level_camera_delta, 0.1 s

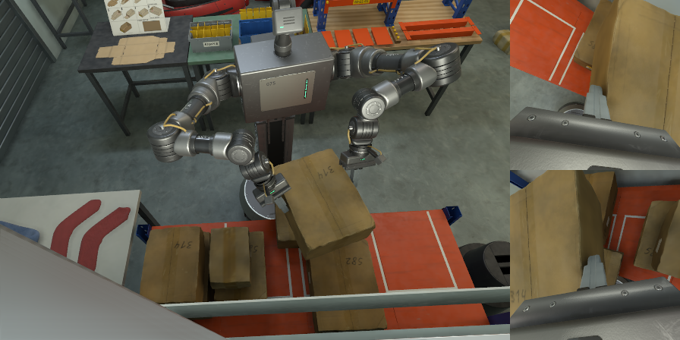R 46 931 440, 43 86 -28, -85 29 -44, 0. L 292 930 529, -3 89 -46, -95 -16 -25, 0. Base. Camera 1318, -5 84 54, 100 6 0

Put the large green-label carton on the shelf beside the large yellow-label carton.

R510493507500497496500 L489492499497501504500 B501500501
